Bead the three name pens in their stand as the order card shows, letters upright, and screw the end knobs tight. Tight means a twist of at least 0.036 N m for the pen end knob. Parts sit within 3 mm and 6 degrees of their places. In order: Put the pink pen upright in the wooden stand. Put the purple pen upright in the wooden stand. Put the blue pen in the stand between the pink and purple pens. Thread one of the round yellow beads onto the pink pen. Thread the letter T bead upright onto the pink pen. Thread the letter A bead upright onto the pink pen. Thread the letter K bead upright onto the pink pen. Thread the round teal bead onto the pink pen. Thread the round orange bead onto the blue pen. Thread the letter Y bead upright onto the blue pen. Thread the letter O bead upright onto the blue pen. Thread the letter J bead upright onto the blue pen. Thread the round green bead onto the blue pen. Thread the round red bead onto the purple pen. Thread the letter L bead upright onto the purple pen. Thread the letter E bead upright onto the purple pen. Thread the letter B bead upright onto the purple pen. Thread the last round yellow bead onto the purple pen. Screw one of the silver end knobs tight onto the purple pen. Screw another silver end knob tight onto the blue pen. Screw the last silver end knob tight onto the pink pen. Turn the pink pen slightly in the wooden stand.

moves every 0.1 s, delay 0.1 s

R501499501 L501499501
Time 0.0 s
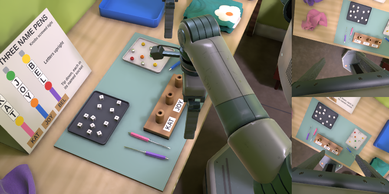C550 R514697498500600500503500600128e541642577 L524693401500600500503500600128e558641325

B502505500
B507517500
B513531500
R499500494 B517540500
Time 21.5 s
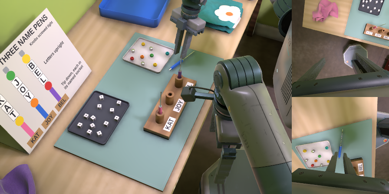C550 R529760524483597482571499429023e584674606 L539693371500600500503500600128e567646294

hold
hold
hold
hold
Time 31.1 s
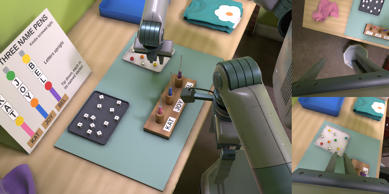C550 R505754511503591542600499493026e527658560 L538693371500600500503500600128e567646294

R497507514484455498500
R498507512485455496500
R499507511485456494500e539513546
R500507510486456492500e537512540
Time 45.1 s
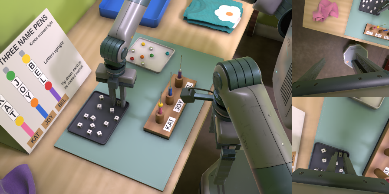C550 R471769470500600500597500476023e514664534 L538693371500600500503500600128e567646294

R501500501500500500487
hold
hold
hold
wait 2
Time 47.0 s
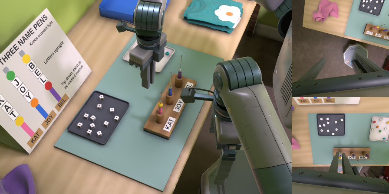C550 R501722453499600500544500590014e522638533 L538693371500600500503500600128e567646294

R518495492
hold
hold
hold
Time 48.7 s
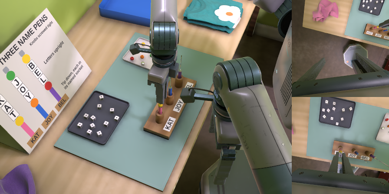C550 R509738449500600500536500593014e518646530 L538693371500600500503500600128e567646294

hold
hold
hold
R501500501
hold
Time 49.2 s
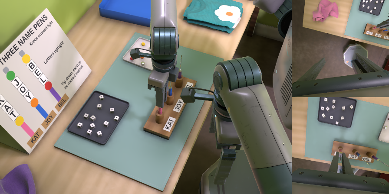C550 R509741449500600500536500593014e517648530 L538693371500600500503500600128e567646294

hold
hold
R501500501500500500510
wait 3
R494498504500500500496
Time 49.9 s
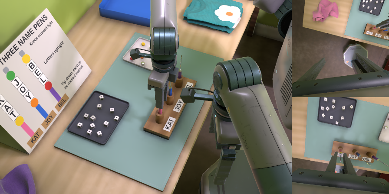C550 R509741449500600500536500593024e517648529 L538693371500600500503500600128e567646294

R481497510
R463498518500505500500
R447502526500515500500e501510515
R436508532500524500500e500513514
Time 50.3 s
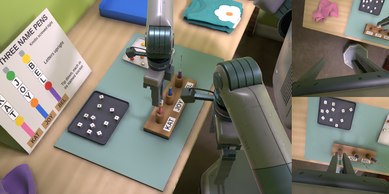C550 R502741452500600500538500592020e517650533 L538693371500600500503500600128e567646294

R431514535500530501500e498516511
R431519536500533501500e496521507
R432524537500534501500e494524503
R434530537500537501500
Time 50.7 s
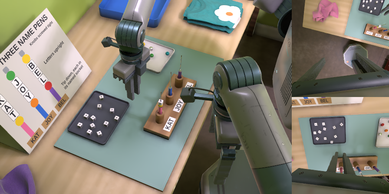C550 R480745462501600500565499576020e516656535 L538693371500600500503500600128e567646294

R436535537500540501500
R445537532500538502500
R459535525501531502500
R474527516501521502500
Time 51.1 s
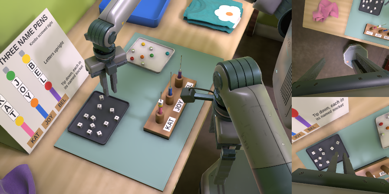C550 R460756472501600500590499543020e514665534 L538693371500600500503500600128e567646294

R487517508
R495508503500505501500
hold
hold
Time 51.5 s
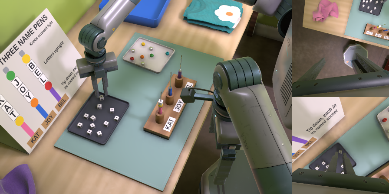C550 R456762475501600500595499531020e513668533 L538693371500600500503500600128e567646294

hold
R500509501500502501500
R500517501500503501500
R500521501
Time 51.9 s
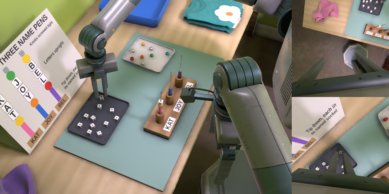C550 R455764475500600500596500529020e513670533 L538693371500600500503500600128e567646294

R500518501
hold
hold
hold
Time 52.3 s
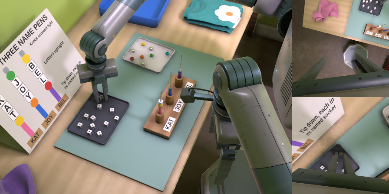C550 R455769475500600500596500528020e512672532 L538693371500600500503500600128e567646294

hold
R501500501500500500491
hold
hold
hold
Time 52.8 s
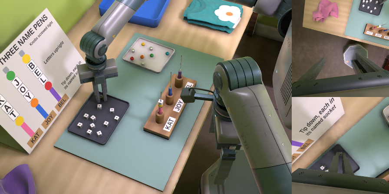C550 R455769475500600500596500528014e512672532 L538693371500600500503500600128e567646294

hold
hold
hold
R503485499
R507470498500498500500e503480501
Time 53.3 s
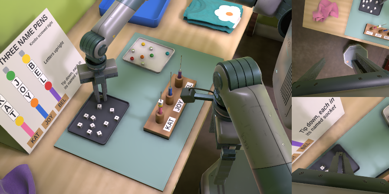C550 R455769475500600500596500528014e512672532 L538693371500600500503500600128e567646294

R517451492499489500500
R530440486500478500500
R542437481500471500500
R550438477500468500500
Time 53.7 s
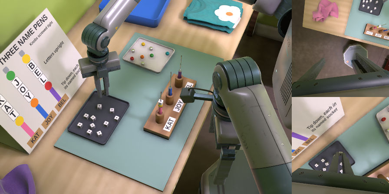C550 R460755472499600500591501540014e515661535 L538693371500600500503500600128e567646294

R555442475500468499500
R558445472500469499500e511464500
R561449471500469499500
R564453470500469499500
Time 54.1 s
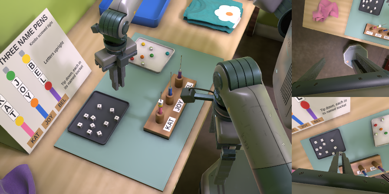C550 R477737464499600500573501569014e519649537 L538693371500600500503500600128e567646294

R567457469500467499500
R567463468500467499500e507474488
R561473471500475499500e504479485
R551483476500485499500
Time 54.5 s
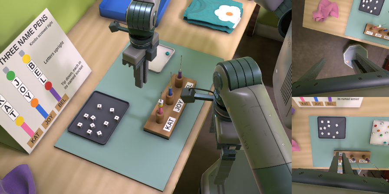C550 R497723454499600500545501590014e522640534 L538693371500600500503500600128e567646294

R535492485500493499500
R519496492
hold
R503499500500500499500
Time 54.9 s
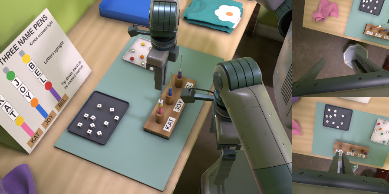C550 R508720449499600500536501593014e522637532 L538693371500600500503500600128e567646294

hold
hold
hold
R504505500
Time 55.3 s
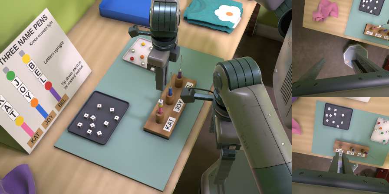C550 R508720449500600500536500593014e522637532 L538693371500600500503500600128e567646294

R507511499
R507514498
R505514499
R502514500
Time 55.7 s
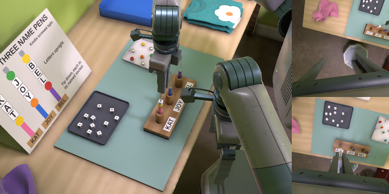C550 R510724448500600500536500593014e521639531 L538693371500600500503500600128e567646294

R501516501
R501523501
R502529501e493515497
R502529501
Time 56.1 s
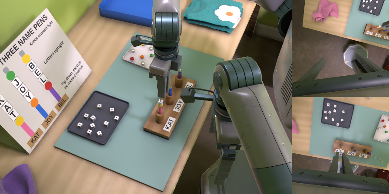C550 R510731448500600500536500593014e519643530 L538693371500600500503500600128e567646294

R502525501
R501515501
hold
hold
